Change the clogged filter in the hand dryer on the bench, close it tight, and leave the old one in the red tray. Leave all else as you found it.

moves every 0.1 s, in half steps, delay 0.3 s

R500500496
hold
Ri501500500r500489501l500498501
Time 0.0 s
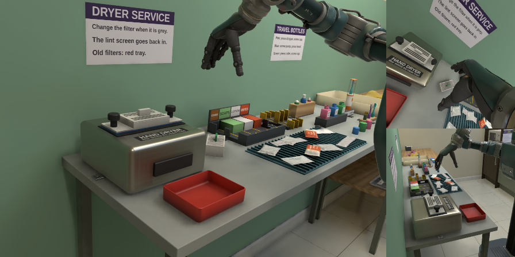C517 R522523458500600500434501575096t515488623i521606624m504606625r487607622l472604602e608498479

Ri502500500m501500500r500458494l502476507
Rm502500500r502436467l506446496
Rm502500500r503448447l507438468
Ri501500500r502475456l504461454
Rl502488462
hold
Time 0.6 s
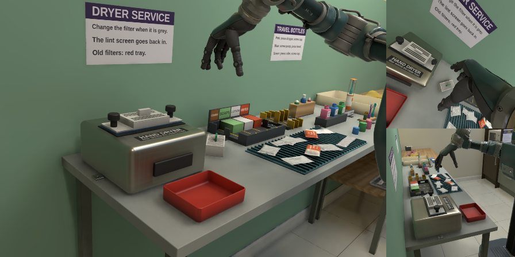C517 R522523458500600500434501575096t515488623i523605624m505606625r488551604l476564606e608498479

Rr500501495l501500494
R500492498l500500498
R500480498e500482500
R500466496e500468500
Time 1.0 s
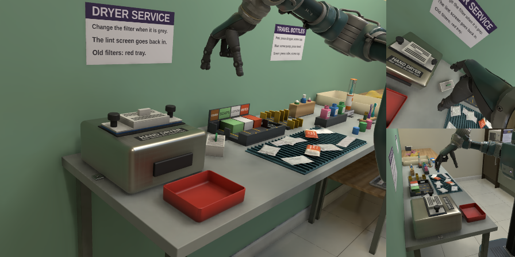C517 R522523458500600500434501575096t515488623i524605624m506606625r490540570l479539561e608498479

R500462494e500462502
R500472496e502474502
hold
hold
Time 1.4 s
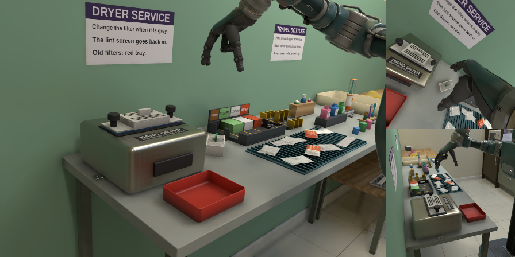C517 R522519458500600500434501575096t515488623i524605624m506606625r490540567l478539560e608493479

hold
hold
hold
R502498496
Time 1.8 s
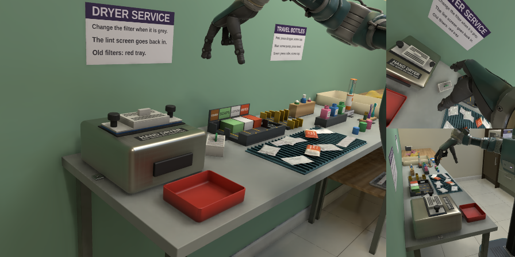C517 R522516458500600499434501575096t515488623i524605624m506606625r490540567l478539560e608491479

R504498500 B500501502
R508498501500502500500 B501501503
R510500503 B501502505
R514500505500502500500 B501503506
R519500511500504500500 B501504508
